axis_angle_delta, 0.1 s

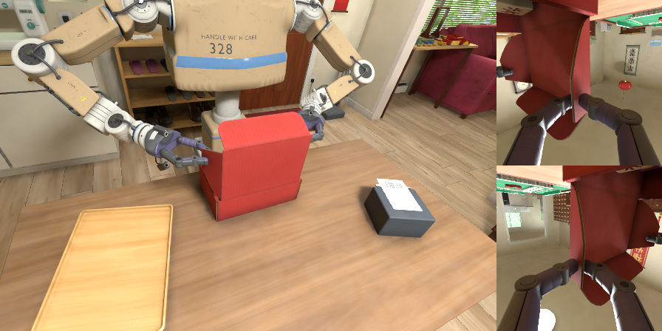R 470 -224 995, 74 67 0, -67 74 0, 0, tips 0 -8 145, 0 6 147. L 468 41 995, 75 -66 0, 66 75 0, 0, tips 0 6 144, 0 -7 147. Base. Camera 908 -340 1353, -68 36 -64, 39 92 9

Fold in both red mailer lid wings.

right position: -0.3 0.8 -0.1; rotation: 0.02 0.02 -1.00 3.5; thumb: 0.0 1.3 -0.7; index: 0.0 -2.2 -1.2
left position: -0.3 -0.7 -0.1; rotation: 0.02 0.01 1.00 3.5; thumb: 0.0 -1.3 -0.6; index: 0.0 2.3 -1.3
base: 0.0 0.0 0.0
